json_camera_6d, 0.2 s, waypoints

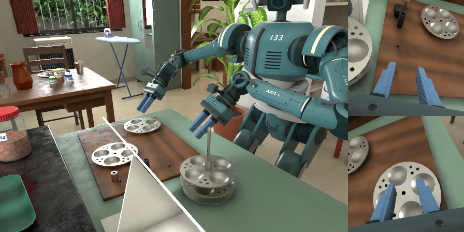R -138 -30 1098, -56 82 -13, -48 -19 86, 35. L 70 49 825, -67 73 10, -35 -44 83, 35. Base. Camera 1270, -3 -92 -38
{"right": {"position": [-0.138, -0.030, 1.098], "rotation": [-0.677, -0.541, -0.500, -0.479, -0.192, 0.856], "gripper": 0.035}, "left": {"position": [0.070, 0.049, 0.825], "rotation": [-0.650, -0.522, -0.553, -0.352, -0.439, 0.827], "gripper": 0.035}, "base": [0.000, 0.000, 0.000]}

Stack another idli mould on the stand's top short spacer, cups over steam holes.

{"right": {"position": [-0.141, -0.034, 1.108], "rotation": [-0.704, -0.557, -0.440, -0.423, -0.168, 0.890], "gripper": 0.035}, "left": {"position": [0.032, 0.041, 0.860], "rotation": [-0.649, -0.513, -0.562, -0.331, -0.475, 0.816], "gripper": 0.035}, "base": [0.000, 0.000, 0.000]}
